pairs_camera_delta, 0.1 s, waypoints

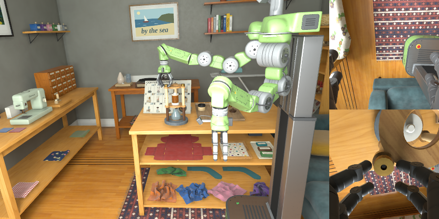R 6 -179 1783, 6 95 30, 96 3 -28, 34, tips 19 -25 146, 18 25 146, -18 24 146, -18 -24 146. L 222 161 988, 5 95 30, 14 -31 94, 126, tips 18 74 147, 18 -74 147, -18 -74 147, -18 74 147. Base. Camera 685, -5 -95 -31

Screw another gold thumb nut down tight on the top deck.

R: position x=+9 y=+0 z=-1 rotation rx=-1.6 ry=-27.7 rz=-8.8 grip=+1 thumb thumb_x=-1 thumb_y=-1 thumb_z=+0 index index_x=+0 index_y=+0 index_z=+0 ring ring_x=+0 ring_y=+1 ring_z=+0 | L: position x=+0 y=+0 z=+0 rotation rx=+0.1 ry=+0.1 rz=-0.2 | base forward=-1 left=+0 turn_left=+0.1
